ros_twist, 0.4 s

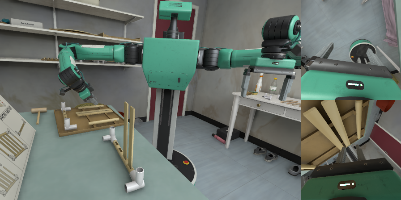R 313 -384 79, -68 21 -70, -65 -61 45, 32. L 522 354 237, 0 0 -100, 0 -100 0, 110. Base. Camera 1106 66 327, -96 -16 -25, -18 98 7

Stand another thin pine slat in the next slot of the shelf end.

right_twist: {linear: {x: -0.010, y: -0.011, z: -0.026}, angular: {x: 0.04, y: 0.03, z: -0.01}}
right_gripper: {position: 0.032}
left_twist: {linear: {x: 0.000, y: 0.000, z: 0.000}, angular: {x: 0.00, y: 0.00, z: 0.00}}
left_gripper: {position: 0.110}
cmd_vel: {linear: {x: 0.000, y: 0.000}, angular: {z: 0.000}}
